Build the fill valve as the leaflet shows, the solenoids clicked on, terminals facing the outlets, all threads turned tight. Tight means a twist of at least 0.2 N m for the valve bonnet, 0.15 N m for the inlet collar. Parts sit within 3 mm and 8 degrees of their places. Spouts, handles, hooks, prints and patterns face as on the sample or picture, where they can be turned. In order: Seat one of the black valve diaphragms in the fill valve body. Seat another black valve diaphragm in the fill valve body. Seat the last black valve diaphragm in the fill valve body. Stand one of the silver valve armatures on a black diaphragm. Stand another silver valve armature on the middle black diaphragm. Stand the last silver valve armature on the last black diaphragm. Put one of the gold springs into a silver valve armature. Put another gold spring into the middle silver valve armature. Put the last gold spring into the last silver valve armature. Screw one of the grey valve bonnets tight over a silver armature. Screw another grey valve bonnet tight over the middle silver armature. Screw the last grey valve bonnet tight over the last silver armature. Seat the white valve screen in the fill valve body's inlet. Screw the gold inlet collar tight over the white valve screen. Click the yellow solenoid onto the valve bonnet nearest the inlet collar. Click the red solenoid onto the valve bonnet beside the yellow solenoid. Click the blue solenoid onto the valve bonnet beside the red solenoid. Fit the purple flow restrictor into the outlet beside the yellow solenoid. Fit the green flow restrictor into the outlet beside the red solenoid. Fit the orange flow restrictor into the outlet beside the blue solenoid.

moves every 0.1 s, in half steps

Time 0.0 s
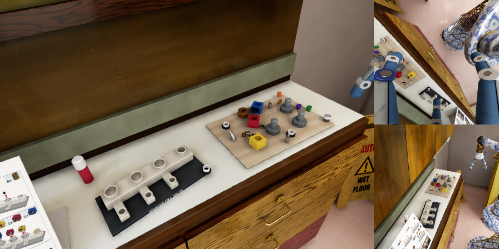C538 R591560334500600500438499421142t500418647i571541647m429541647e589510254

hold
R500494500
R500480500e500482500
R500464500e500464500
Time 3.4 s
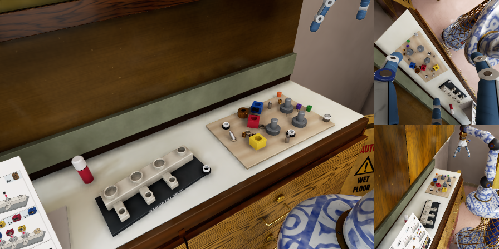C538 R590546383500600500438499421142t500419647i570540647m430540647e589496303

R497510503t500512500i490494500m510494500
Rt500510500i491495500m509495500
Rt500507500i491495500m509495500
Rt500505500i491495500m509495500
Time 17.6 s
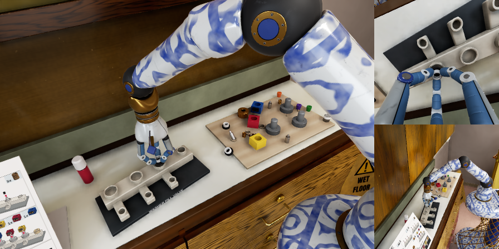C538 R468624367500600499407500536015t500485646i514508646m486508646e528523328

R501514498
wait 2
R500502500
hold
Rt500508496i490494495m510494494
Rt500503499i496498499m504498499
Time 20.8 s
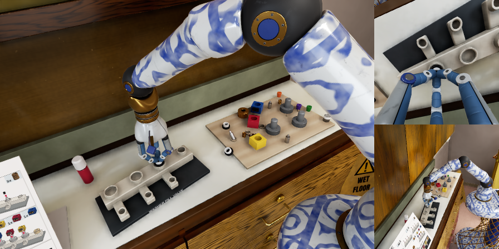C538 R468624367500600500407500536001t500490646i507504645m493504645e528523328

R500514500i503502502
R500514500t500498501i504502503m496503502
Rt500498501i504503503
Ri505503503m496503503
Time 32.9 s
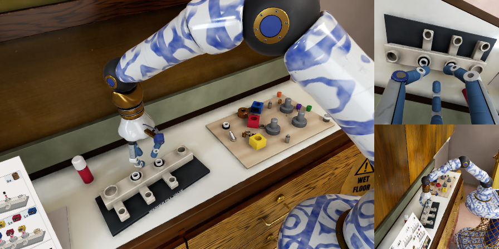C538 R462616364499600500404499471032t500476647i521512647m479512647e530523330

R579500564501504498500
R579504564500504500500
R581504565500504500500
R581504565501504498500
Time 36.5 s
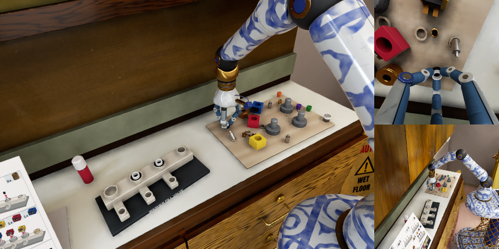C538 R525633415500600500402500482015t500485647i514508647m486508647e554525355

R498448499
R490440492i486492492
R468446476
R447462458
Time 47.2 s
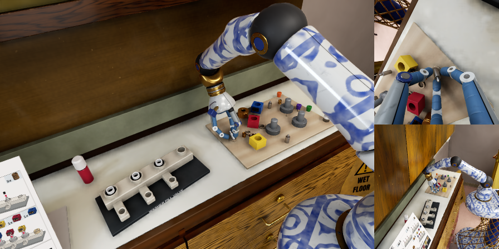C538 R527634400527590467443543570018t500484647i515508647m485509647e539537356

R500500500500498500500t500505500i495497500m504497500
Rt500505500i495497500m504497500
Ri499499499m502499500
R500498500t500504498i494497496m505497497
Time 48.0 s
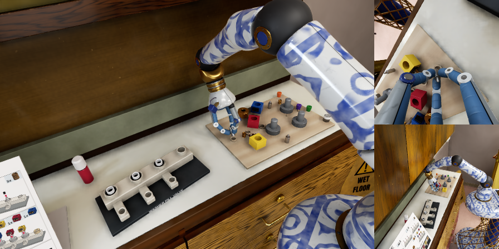C538 R527630400526591468442542570009t500489646i511506646m488506646e540533354

R472440484507492511500
R448454469510488514500
R426470457512486519500
R414482450515482522500
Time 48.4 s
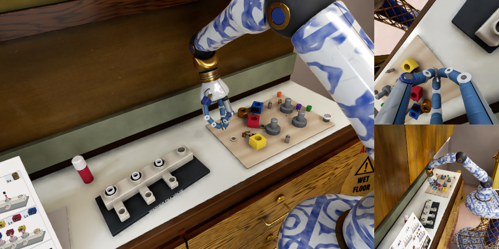C538 R516618394518596477432529567009t500489646i511506646m488506646e542523345

R413492448519480524500
R414496448519480524500
R416496449519480524500
R416498451521480524500
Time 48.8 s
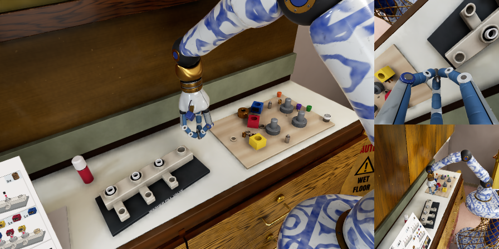C538 R497617383503600493419507558009t500489646i511506646m488506646e542516334

R411498447522480523500
R409498444522480521500
R413500448519482517500
R421500455516486514500
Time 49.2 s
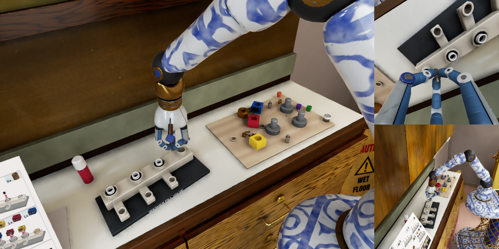C538 R477617372488599508412486545009t500489646i511506646m488506646e540513325

R444500467510492508500
R465500479505496504500
R484498492503498503500
hold
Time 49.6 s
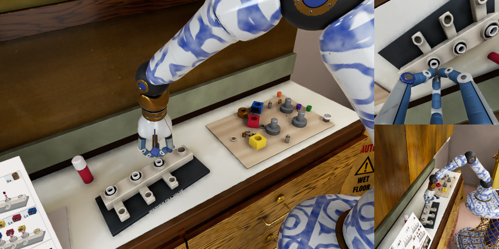C538 R468617367484598513411480540009t500489646i511506646m488506646e537513322

R500500500
hold
R500502500i488494493
R502510501496500499500
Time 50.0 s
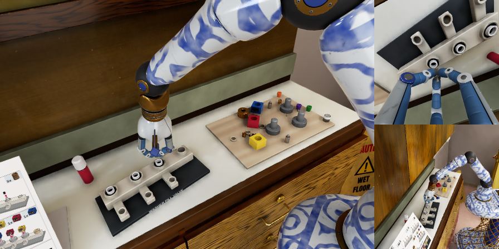C538 R468617367483598513411479540009t500489646i511506646m488506646e537513322

R503520499492500497500
R502524501494500498500
R502522501
R501518498
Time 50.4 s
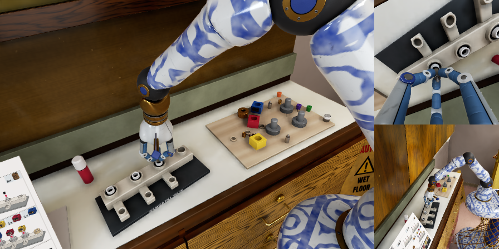C538 R468622367485598510411482541009t500489646i511506646m488506646e535516324

R501514498
R500508500
hold
R500500500
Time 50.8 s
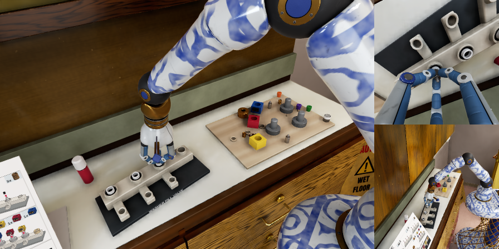C538 R468624367485598510411482541009t500489646i511506646m488506646e534516325

hold
Rt500507496i491496495m509496495
Rt500502499i497498499m503499499
Rt500499500i501500500m499500500
Rt500499500i501500500m499500500
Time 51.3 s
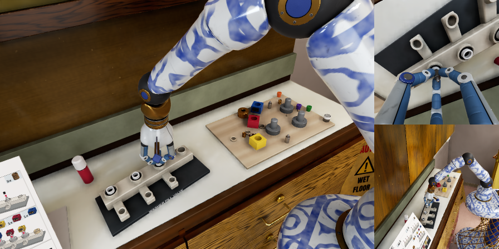C538 R468624367485598510411482541012t500487646i512506647m487507646e534516325

R500498500500498500500t500498500i501501500m499501500
R500488500t500498500i502501500m498501500
R502474501t500497500i502502500m498502500
R506456500m498501500
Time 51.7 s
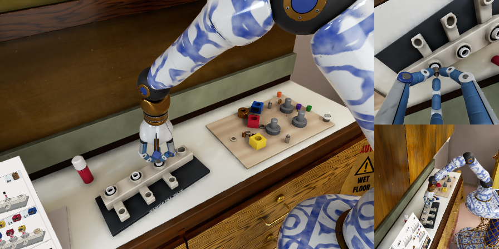C538 R468621367484598509410482540016t500485646i514507647m485508646e535515324

R512446502t500498500i502501500m499501500
R537452509499500497500t500496500i503502500m498502500
R567466515i503502500
R586482520497500497500m498501500
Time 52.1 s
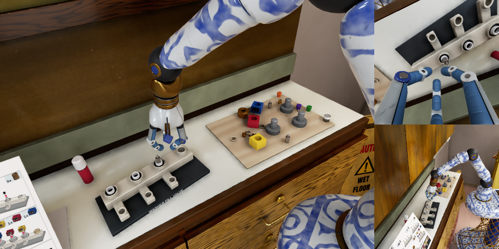C538 R479611369485598509410483540023t500481646i517510647m483510646e543509322

R596492522498500495500
R598500522498500495500
R598504522498500495500
R600506523496500494500
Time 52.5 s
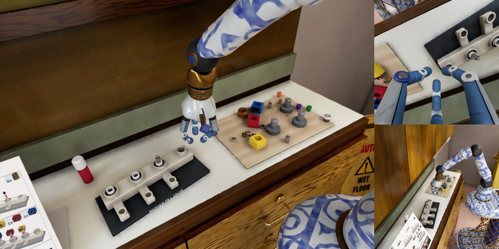C538 R498611373488599507410486540024t500480646i517510647m482510646e554504322

R600506523496500494500
R600506523496500492500
R600504523498500493500
R600504523498500493500
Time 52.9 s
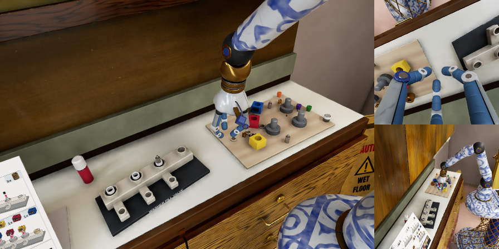C538 R523613379492600505409491540024t500480646i517510647m482510646e563501322

R600506523496500494500
R599506525496500494500
R599506525498498493500
R601506521498500493500
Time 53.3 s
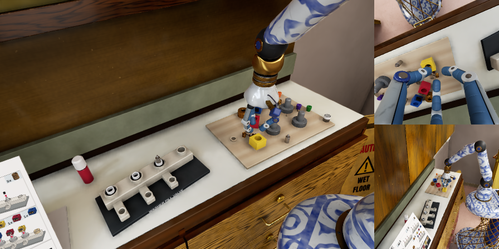C538 R545614384495600503408495540024t500480646i517510647m482510646e569500323

R598506522496500494500
R596512522496500494500
R591520520
R579532517499500496500
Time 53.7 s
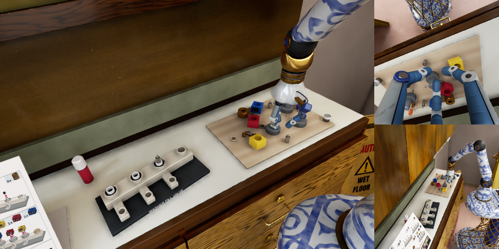C538 R563617388498600500408498540024t500480646i517510647m482510646e573501326

R561542513e495514537
R535538508
R514528503
R504514501501500498500
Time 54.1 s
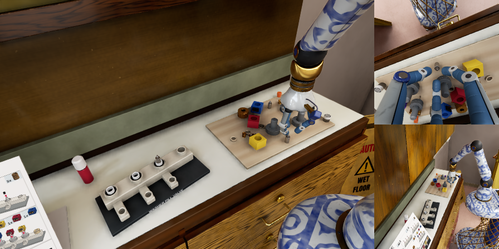C538 R572624390499600500408499540024t500480646i517510647m482510646e572504333

hold
hold
hold
R498510499
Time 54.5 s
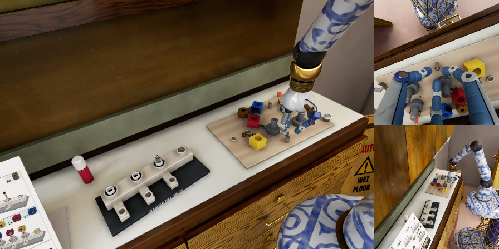C538 R572625390500600500408500540024t500480646i517510647m482510646e572504333

R496520499
R498528499
R500530500
R500528500
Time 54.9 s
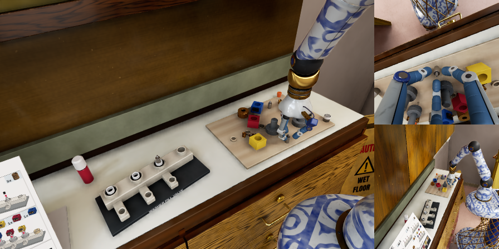C538 R572631390500600500408500540024t500480646i517510647m482510646e571506337

R500522500t500502500i497498500m502499500
R500512500t500505500i495497500m504498500
Rm504498500
Rt500505500i495497500m504498500
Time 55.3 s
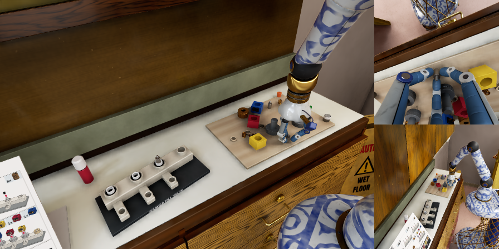C538 R572634390500600500408500540016t500484646i513508647m486508647e570507340

Rt500505500i495497500m504498500
Rt500505500i495497500m504498500
Rt500499500i499499499m504497500
R500498500t500502498i495497497m503498498
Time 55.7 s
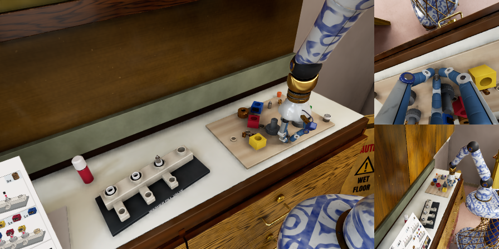C538 R572634390500600500408500540011t500486647i511507648m488507647e570507339

R500488500t500506496i491494494m507496495
R500472500t500509496i489494494m508496494
R500446500m508496496
R494428498i491495495
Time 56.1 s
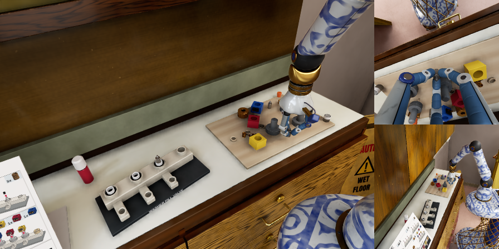C538 R571625390500600500408499540009t500488646i510506647m488507646e572505335

R475426493i490494495m509495496
R452438487t500508497i489493494m510494495
R426458480t500509496i488492493m511494494
R408476473i487492492m512493493
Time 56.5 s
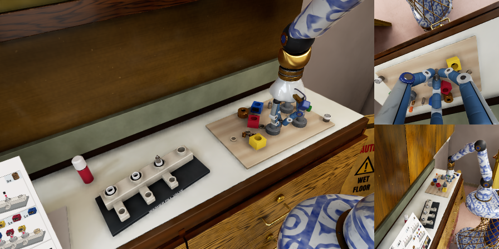C538 R559613386500600500408500540009t500488646i510506647m489506646e572500324

R397490472
R396496471i488493493m511494494
R394500471499498502500t500510495i487492492m512494493
R394500469
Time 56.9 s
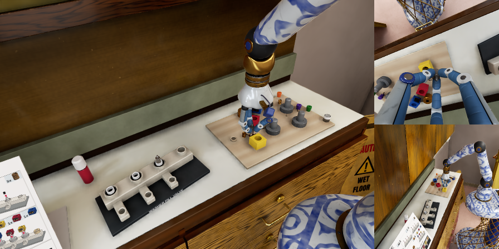C538 R539613380500600500408500539009t500488646i510506647m489506646e566501322

R394500469
R394500469t500508496i489493494m510494495
R394500471t500509496m511493494
R396500471t500510495i487493493m511493493
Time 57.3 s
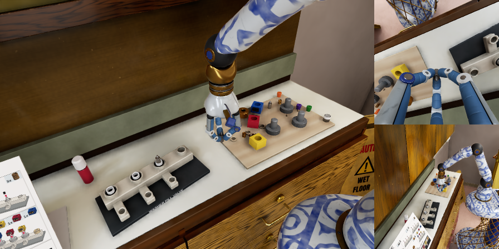C538 R513612373500600500408500539009t500488646i510506647m489507646e558503322

R396500469
R396500469499498502500
R396500469
R396500469
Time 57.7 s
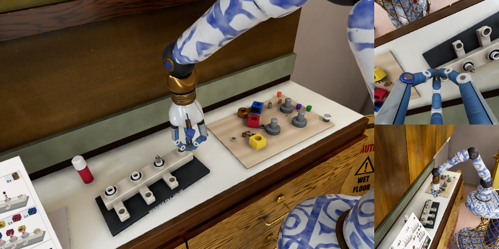C538 R490613366500600500408500539008t500488646i510506647m489507646e546508323

R396500471
R396500471t500509496i489493494m510493495
R396500469t500508496i490494494m509494495
R400502471t500509496i489493494m510493495
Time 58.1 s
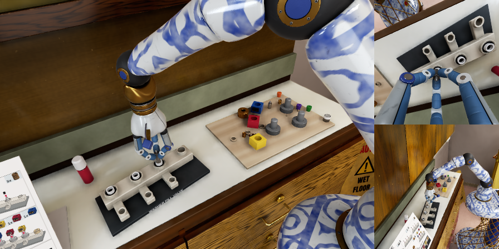C538 R470613360500600500408501539009t500488646i510506647m488506646e533516323

R408508473t500510495i488493493m512493493
R421514478
R450518486
R477520494
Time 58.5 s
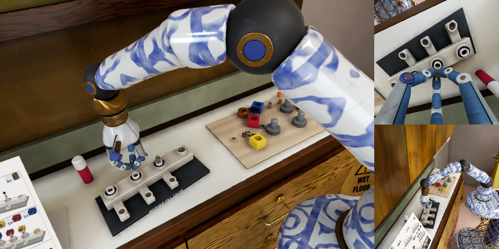C538 R453615355501600500408501539009t500488646i510506647m489507646e522527323

R492512497t500508496i490494494m510494494
Rt500507497i492495496m508495496
hold
R502500501
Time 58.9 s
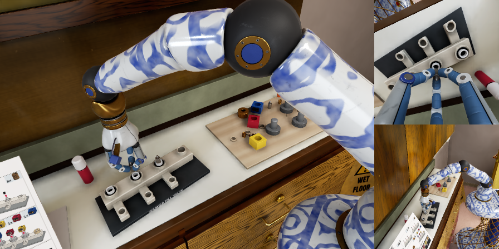C538 R452617355500600500408500539009t500488647i510506647m488507646e522528323

Ri491495495
R502506501
R502514501
R502522501
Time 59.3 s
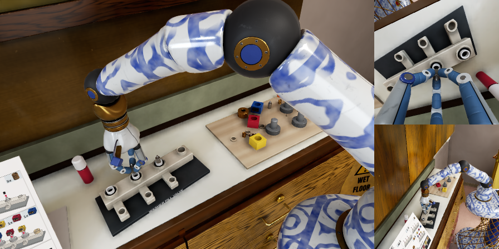C538 R452619355500600500408500539009t500488647i510506647m488507646e521528324

R502522501
R502518501
R502514501
R500512500
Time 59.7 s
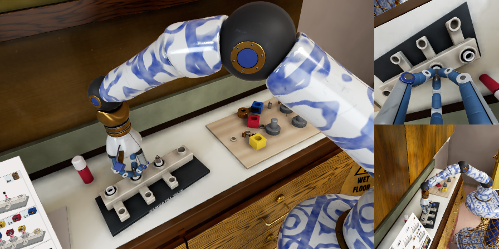C538 R452623355500600500408500539009t500488647i510506647m488507646e521529324

R500512500
hold
hold
Rt500506497i493496496m507495496
R500502500500498500500t500502499i498499499m502498499
